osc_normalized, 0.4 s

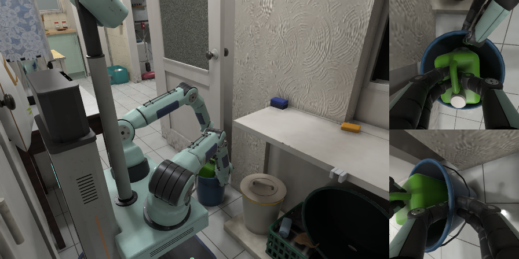R 667 237 262, 37 54 -76, -8 -79 -61, 4, tips 0 -12 176, 15 13 178, -15 16 177. L 689 338 343, 15 -1 -99, -98 -16 -15, 1, tips 0 14 175, 15 -10 178, -15 -9 176. Camera -247 -807 1354, 51 73 -46, 81 -59 -4

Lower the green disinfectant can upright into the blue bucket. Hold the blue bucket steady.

[0.000, 0.000, 0.000, 0.000, 0.000, 0.001, 1.00, 0.000, 0.000, 0.000, 0.000, 0.000, 0.000, 0.000, 0.000, 0.000, -0.008, -0.004, 0.008, -0.003, 0.009, 0.001, 0.45, 0.000, 0.119, 0.003, 0.000, -0.070, 0.000, 0.000, -0.066, 0.004]
